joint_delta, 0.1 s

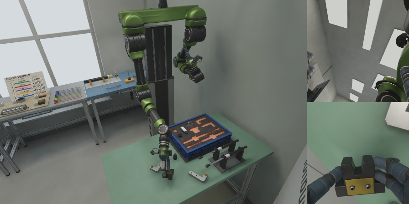R joints -6 1 78 119 35 80, 594 -245 70, 41 -12 -91, -76 51 -41, 42, tips 0 -29 144, 12 30 146, -12 30 146. L joints -3 -49 141 158 -105 2, 183 126 638, 37 -37 85, -93 -9 37, 126, tips 0 75 145, 12 -74 147, -12 -74 147. Torso joints 782. Base. Camera 1182 -465 930, -82 25 -51, 33 94 -7

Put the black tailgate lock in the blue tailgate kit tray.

R483439557416415543485t500524492i500479495m500479494 B500500500
